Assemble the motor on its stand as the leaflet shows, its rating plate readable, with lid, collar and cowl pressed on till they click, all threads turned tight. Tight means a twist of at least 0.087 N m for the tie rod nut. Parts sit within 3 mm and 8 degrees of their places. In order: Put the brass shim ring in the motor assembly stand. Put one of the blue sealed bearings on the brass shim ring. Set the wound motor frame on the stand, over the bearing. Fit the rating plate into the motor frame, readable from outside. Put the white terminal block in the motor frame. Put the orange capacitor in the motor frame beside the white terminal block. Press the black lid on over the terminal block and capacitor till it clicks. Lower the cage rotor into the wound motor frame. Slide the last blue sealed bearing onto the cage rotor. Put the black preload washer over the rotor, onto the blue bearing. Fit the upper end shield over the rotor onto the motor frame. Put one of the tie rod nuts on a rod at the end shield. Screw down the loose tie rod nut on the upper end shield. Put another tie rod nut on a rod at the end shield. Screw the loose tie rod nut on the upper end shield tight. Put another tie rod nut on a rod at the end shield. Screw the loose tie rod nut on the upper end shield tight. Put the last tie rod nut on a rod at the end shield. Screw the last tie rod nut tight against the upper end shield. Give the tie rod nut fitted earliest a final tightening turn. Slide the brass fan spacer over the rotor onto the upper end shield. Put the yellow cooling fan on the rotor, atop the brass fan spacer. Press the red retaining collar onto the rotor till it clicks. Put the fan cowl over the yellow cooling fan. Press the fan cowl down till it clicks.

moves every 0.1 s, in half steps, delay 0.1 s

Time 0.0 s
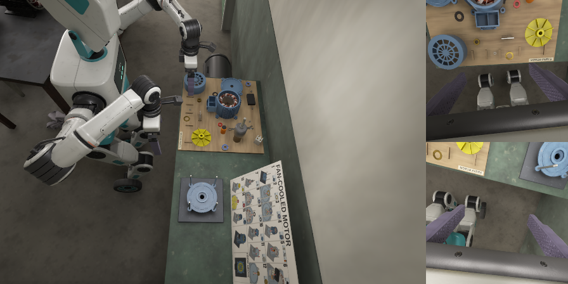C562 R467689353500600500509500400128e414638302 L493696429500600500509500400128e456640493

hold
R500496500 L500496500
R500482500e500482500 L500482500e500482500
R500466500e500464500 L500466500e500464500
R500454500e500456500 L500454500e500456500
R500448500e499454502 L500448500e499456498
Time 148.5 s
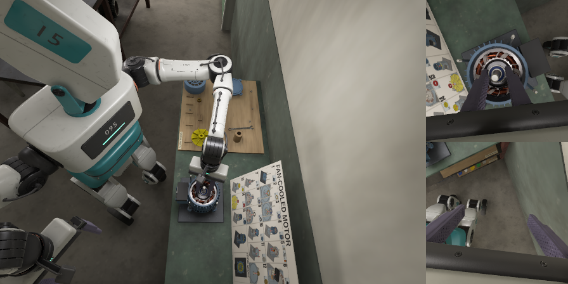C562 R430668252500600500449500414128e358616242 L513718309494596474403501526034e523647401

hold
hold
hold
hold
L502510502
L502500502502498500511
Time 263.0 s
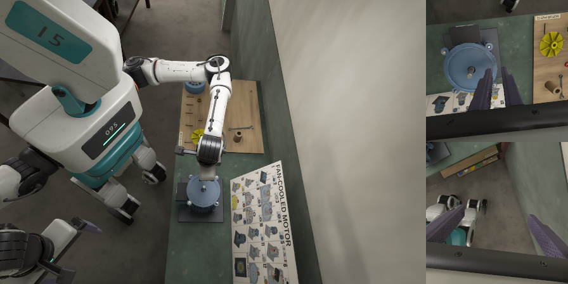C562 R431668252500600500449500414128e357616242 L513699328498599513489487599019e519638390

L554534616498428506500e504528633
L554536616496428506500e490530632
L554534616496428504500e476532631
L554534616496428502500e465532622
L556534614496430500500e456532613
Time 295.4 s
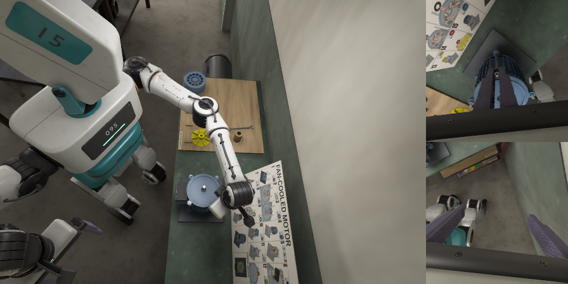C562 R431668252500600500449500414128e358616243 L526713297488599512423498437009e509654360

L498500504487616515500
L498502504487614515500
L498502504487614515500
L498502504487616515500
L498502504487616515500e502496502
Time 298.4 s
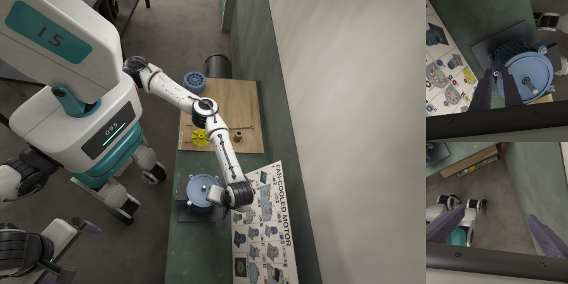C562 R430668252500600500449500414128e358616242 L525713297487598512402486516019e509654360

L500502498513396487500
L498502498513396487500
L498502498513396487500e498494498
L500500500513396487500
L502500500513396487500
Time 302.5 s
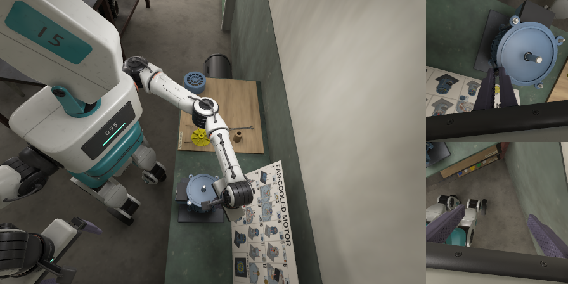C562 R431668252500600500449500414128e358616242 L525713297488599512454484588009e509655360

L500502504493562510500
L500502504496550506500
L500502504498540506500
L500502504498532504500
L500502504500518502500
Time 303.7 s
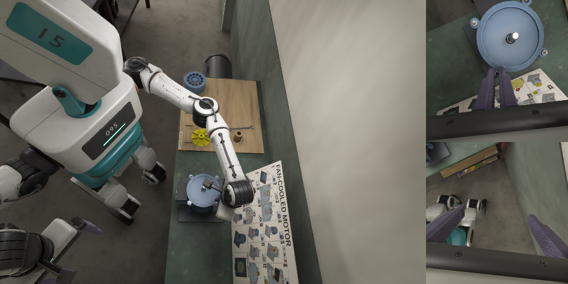C562 R431668252500600500449500414128e358616243 L525713297487599511526493596009e510655360

L500500500500500500510
hold
hold
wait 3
L500492502502502500500
L500482504
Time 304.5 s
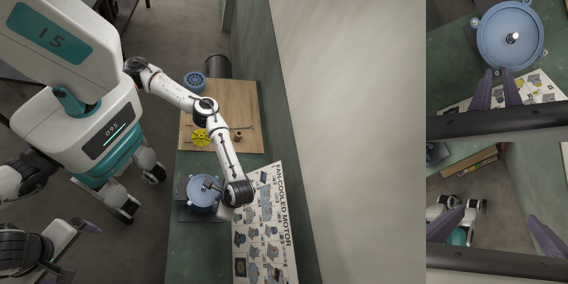C562 R431668252500600500449500414128e358616243 L525713297487599511526493596019e510655360

L498472502502502500500
L500468500
L500472500
L500482500
L500496500
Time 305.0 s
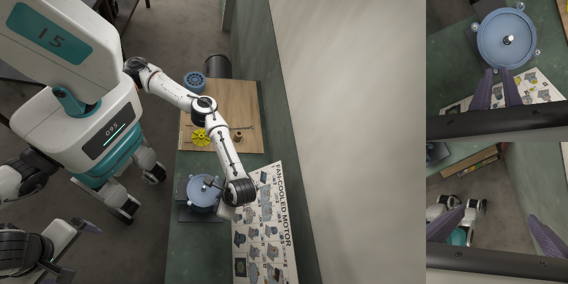C562 R430668252500600500449500414128e358616243 L525706297487598513527491596019e508652359

L500506500
hold
hold
hold
B500500504
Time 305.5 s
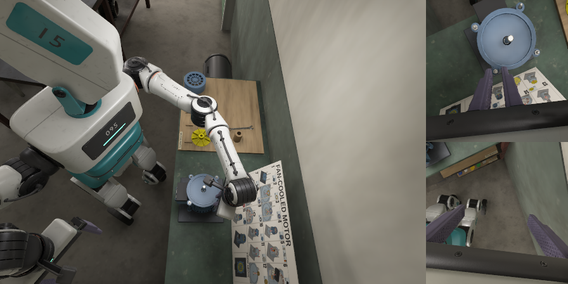C562 R431668252500600500449500414128e358616243 L525706297487598513527491596019e508652359

B500500517
B500500534
R504500502 L502502502 B500500549
B500500559
L502500502 B500500563
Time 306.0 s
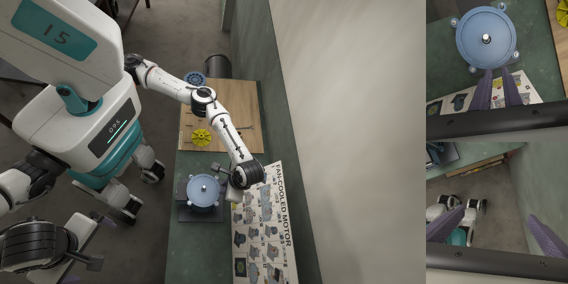C562 R443668256500600500459500409128e369616239 L532706312486598511516491598019e508652368

B500500560
B500500552
B500500539
L499500497 B500500522
R499500497
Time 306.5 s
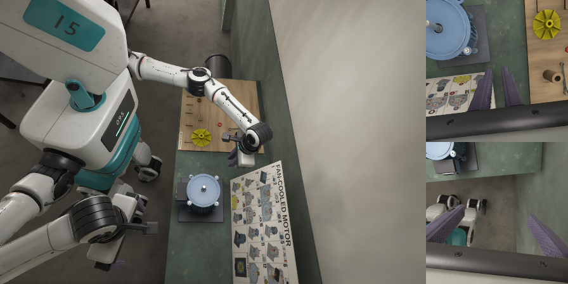C562 R463668265500600500478500402128e395616234 L539706338484598508496492600019e504652390

R497500497 L498500495
L499500497
hold
hold
L496504509500494500500
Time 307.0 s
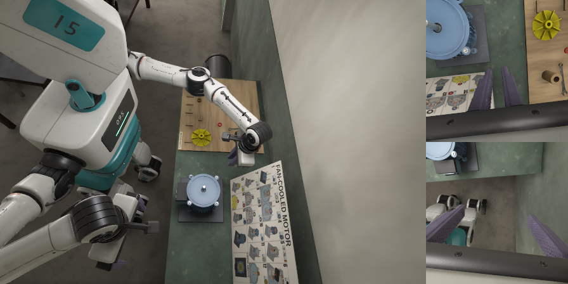C562 R463668265500600500478500402128e396616234 L538706338484598508496491600019e503652391

L490508520500488500500
L478516543499476497500
L468524567498464495500e522508621
L457532588499450497500e509512646
L447538602499442497500e495524654
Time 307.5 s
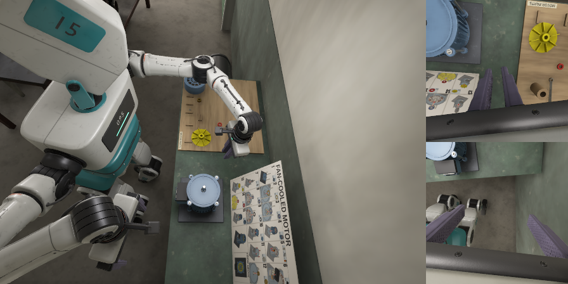C562 R463668265500600500478500402128e396617234 L534710347486599505478492597019e507654409

L445540607500438496500e480524649
L446542612502438496500e465520639
L446542610502438496500
L446540610502438496500
L446540612503438497500
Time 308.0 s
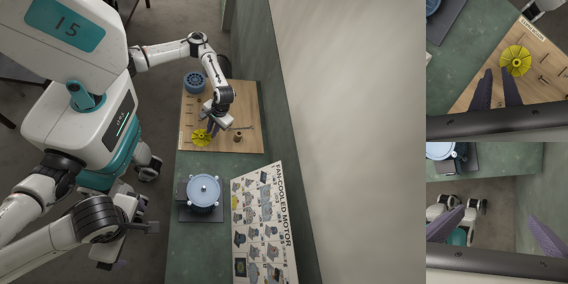C562 R463668265500600500478500402128e396617234 L518722379492600496424496565019e500660449

L447540612505438498500
L447542612505438498500
L447542612505440498500
L446540610505440498500
L447538608505440498500
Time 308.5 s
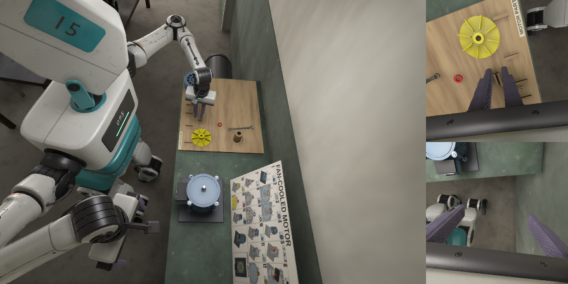C562 R463668265500600500478500402128e396617234 L503733411498600496401498511019e475664478

L454534596504448500500
L463528580504458500500
L475518555504472500500
L485510531504484502500
hold
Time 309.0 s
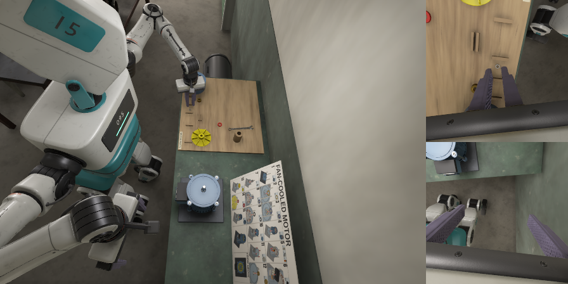C562 R462668265500600500478500402128e396617234 L493740432500600499404500471019e448661491

L499502502
hold
L500500500500500500500
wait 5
L503500499
hold
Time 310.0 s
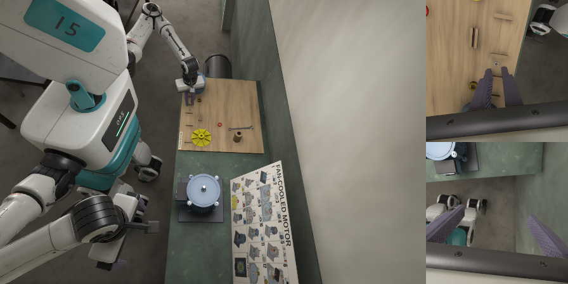C562 R463668265500600500478500402128e396617234 L493741433499600500405499469019e447661491

hold
hold
L500506500
L498514499
L498524499500502500500
L497532501
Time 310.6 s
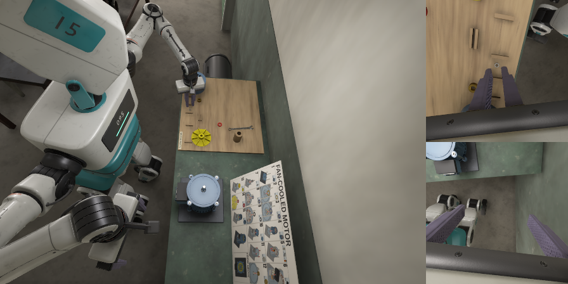C562 R463668265500600500478500402128e396617234 L493742432500600500405500470019e448661491

L499534502
L500532500
L500524500
L500512500
L500504500
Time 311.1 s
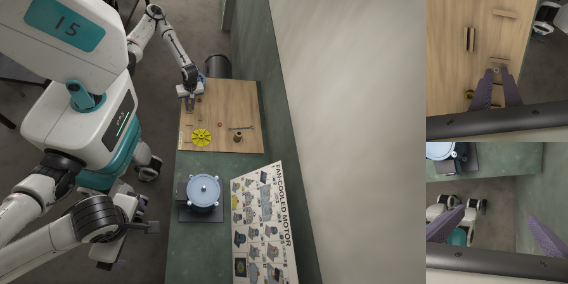C562 R463668265500600500478500402128e396617234 L493751433499600500405499470019e450662490

L500502500
hold
hold
L500500500500500500489
hold
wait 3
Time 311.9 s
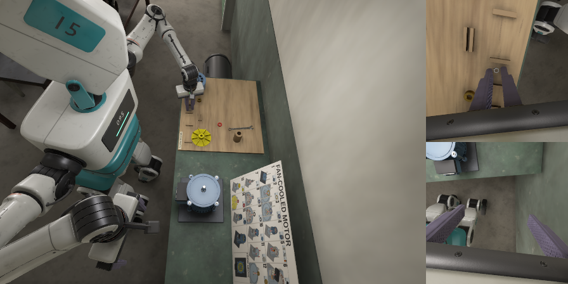C562 R463668265500600500478500402128e396617234 L493751432499600500405499470009e450662490

hold
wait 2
L500488500
L499474497
L501460487500496500500
L502450475500492500500
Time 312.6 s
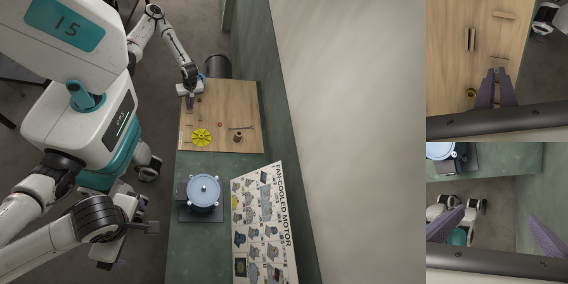C562 R463668265500600500478500402128e396617234 L492747432500600500405500470009e449662490

L505446452500484500500
L505448431500478500500
L506456416500472500500e588506465
L506464405500468500500
L506468401500466500500
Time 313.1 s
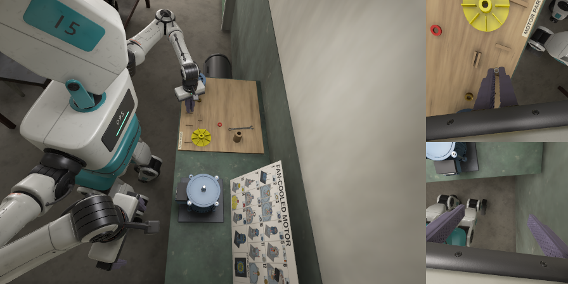C562 R463668265500600500478500402128e396616234 L494734415500600500413500451009e462663485

L506468401499466502500
L508466402499466502500e594498418
L508466402500466500500e587490410
L507466399498468499500e575484406
L506466401498468499500
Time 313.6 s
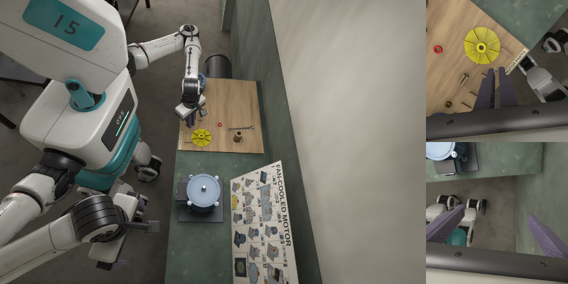C562 R463668265500600500478500402128e396616234 L496724387500600501432500426009e490663464

L506468401498466499500
L506468401498466499500
L506466401498466499500
L506466401498468499500
L506466401498468499500
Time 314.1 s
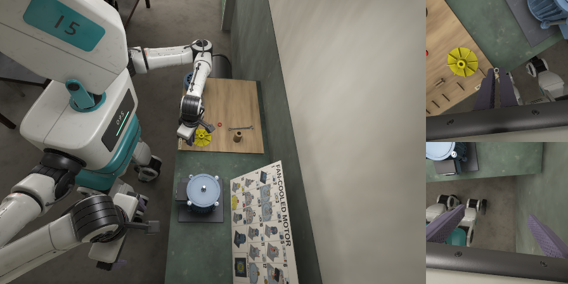C562 R463668265500600500478500402128e396616234 L498715359500600501459500409009e505658436

L508466402498466499500
L508468402498466499500
L507470403498468499500e494468409
L507474414498472499500
L505480429498478499500
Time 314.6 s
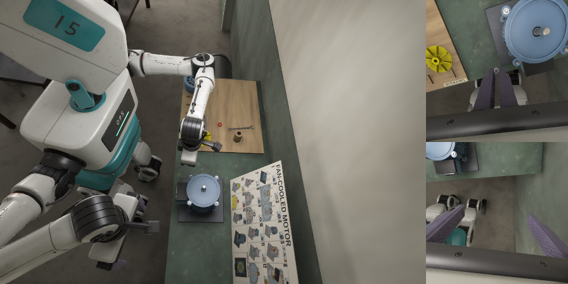C562 R463668265500600500478500402128e396616234 L499706332500600501490501401009e507651408

L505488452498484499500
L502494473498490499500
L503498488
hold
L500500500
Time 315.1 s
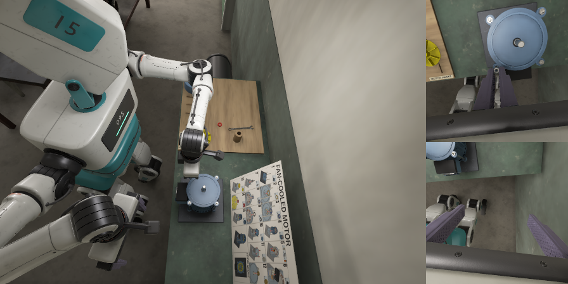C562 R463668265500600500478500402128e396616234 L500703323500600500501500400009e504648396

hold
hold
L497508501
L493516501499500502500
L489524500
L489528500499500502500
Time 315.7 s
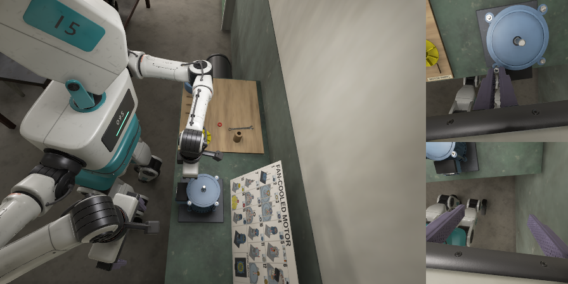C562 R463668265500600500478500402128e396616234 L499706323499600500501500400009e505650397

L494528500
L498524499
L500516500
L500510500
hold
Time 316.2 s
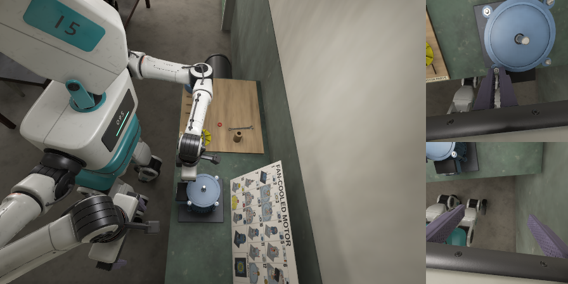C562 R463668265500600500478500402128e396616234 L498712323499600500501500400009e505653397

L500502500
hold
hold
L500502500500500500510
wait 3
L503500499497500497500
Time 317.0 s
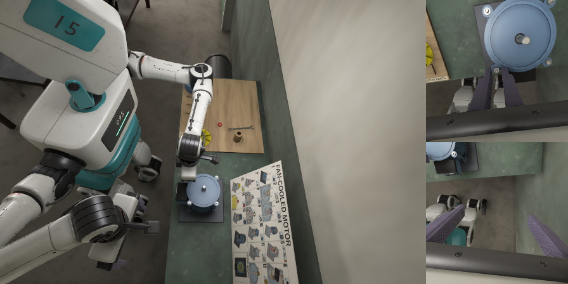C562 R463668265500600500478500402128e396616234 L498712323499600500501500400019e505654397

L506498500491500490500
L509498499485498483488
L512494498484496481500
L513494499486498486500
L506496500494502493500
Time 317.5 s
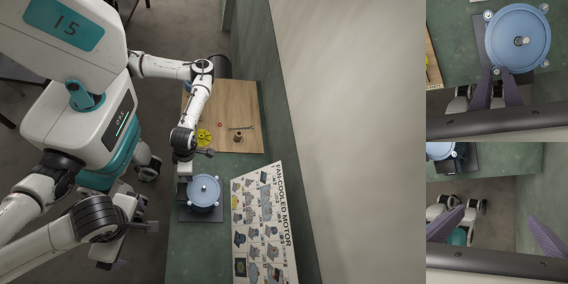C562 R462668265500600500478500402128e396616234 L499712323511599489501489401013e506653402

L503500499500510496500
L503500499502522496500
L503500499505546493500
L503500499511580489500e499492497
L503500499513602488500
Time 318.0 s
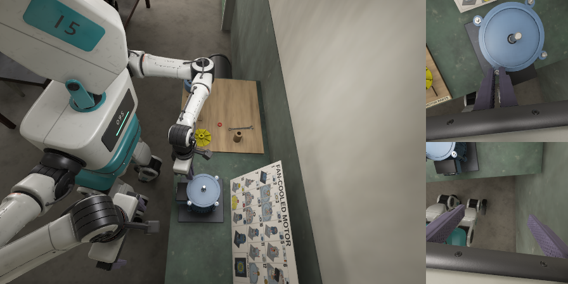C562 R463668265500600500478500402128e396616234 L499712323512599488473491404009e506653404

L503500499512608486500
L503500499512608486500
L501500498512610486500e499490502
L502500496514610486500
L502500496514610486500
